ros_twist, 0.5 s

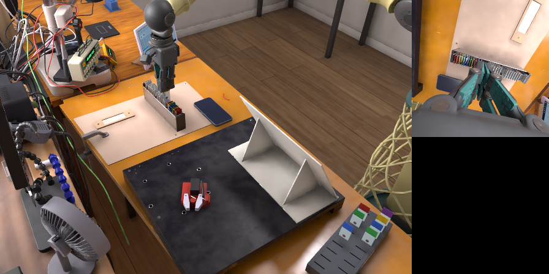R 631 -680 138, 0 0 -100, -6 -100 0, 0. Base. Camera 1157 195 824, -46 -59 -67, -78 62 -1

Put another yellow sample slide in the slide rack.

twist: {linear: {x: -0.002, y: -0.003, z: -0.053}, angular: {x: 0.00, y: 0.00, z: 0.00}}
gripper: {position: 0.000}
cmd_vel: {linear: {x: 0.000, y: 0.000}, angular: {z: 0.000}}
